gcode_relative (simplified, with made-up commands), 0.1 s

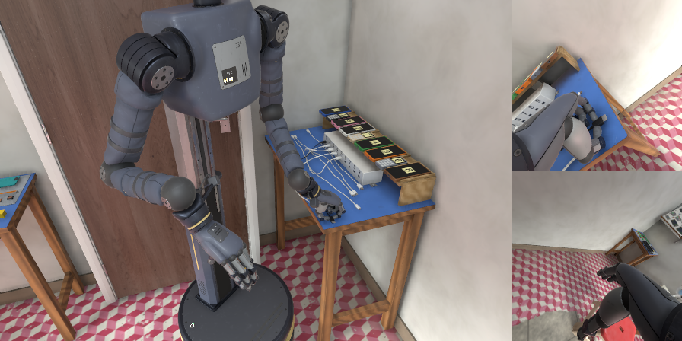R 340 -301 209, 0 0 -100, 99 17 0, 96, tips 15 -12 123, 21 106 124, 4 106 125, -13 107 122, -28 104 102. L 339 206 -5, 5 5 -100, -65 -75 -7, 2, tips 18 -34 105, 18 -59 108, 7 -44 69, -9 -40 61, -21 -39 55. Base. Camera 752 -673 830, -55 64 -54, 78 62 -5

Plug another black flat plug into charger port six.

T2 G91 G1 X0.2 Y0.2 Z0.5 A0.0 B0.0 C0.0 S0.0
T2 M100 (thumb) 0.2 -2.9 -0.1
T2 M100 (index) 0.9 2.4 -0.1
T2 M100 (middle) 0.0 0.0 -1.0
